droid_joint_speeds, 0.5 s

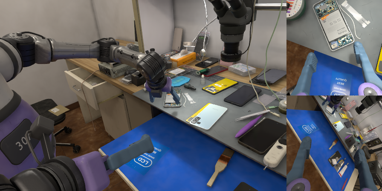R joints 29 28 -12 119 -100 78 -53, 473 -114 200, 30 86 -41, 90 -11 43, 100. L joints 68 44 -74 99 49 -111 -55, 519 339 49, 11 50 -86, 98 -21 0, 86. Torso joints 139. Camera 585 -378 455, -18 87 -47, 98 13 -13

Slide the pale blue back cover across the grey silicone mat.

[0.00, 0.00, 0.00, 0.00, 0.00, 0.00, 0.00, 0.00, 0.36, -0.42, -0.47, -0.42, 0.02, 0.36, -0.30, 0.14, -0.002]
